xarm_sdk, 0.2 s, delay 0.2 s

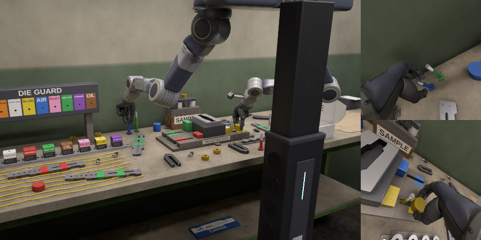R 375 -161 60, 0 0 -100, 96 -27 0, 38, tips 15 20 124, 24 73 125, 6 74 125, -10 41 56, -22 41 51. L 660 302 69, 0 0 -100, -99 -12 0, 26, tips 14 -27 124, 24 -67 125, 6 -67 125, -10 -41 65, -22 -39 59. Base. Camera -849 816 518, 85 -45 -27, -47 -88 1
right.set_servo_cartesian([375.4, -161.1, 60.4, 180.0, 0.0, 74.5])
right.set_gripper_position(340)
right.move_thumb(15.1, 20.0, 124.3)
right.move_index(23.7, 73.3, 125.4)
right.move_middle(5.7, 73.6, 125.1)
right.move_ring(-10.1, 41.4, 56.3)
right.move_little(-22.2, 40.8, 51.2)
left.set_servo_cartesian([660.1, 301.7, 69.0, 179.9, -0.1, -83.1])
left.set_gripper_position(228)
left.move_thumb(14.4, -26.5, 123.8)
left.move_index(24.0, -67.4, 125.0)
left.move_middle(6.5, -67.1, 125.2)
left.move_ring(-10.0, -40.7, 65.5)
left.move_little(-21.7, -38.9, 59.3)
base.move(0.0, 0.0, 0.0)

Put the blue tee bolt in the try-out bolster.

right.set_servo_cartesian([378.2, -176.0, 111.4, 179.3, -0.3, 76.2])
right.set_gripper_position(464)
right.move_thumb(15.1, 12.9, 124.3)
right.move_index(23.7, 80.7, 125.4)
right.move_middle(5.7, 80.7, 125.1)
right.move_ring(-10.0, 40.2, 62.0)
right.move_little(-21.1, 39.6, 56.4)
left.set_servo_cartesian([659.6, 301.2, 39.7, 180.0, -0.1, -83.1])
left.set_gripper_position(230)
left.move_thumb(14.5, -26.3, 123.9)
left.move_index(23.3, -68.3, 124.9)
left.move_middle(6.5, -67.9, 125.4)
left.move_ring(-10.0, -40.7, 65.1)
left.move_little(-21.5, -38.8, 59.3)
base.move(0.1, 0.0, 0.0)
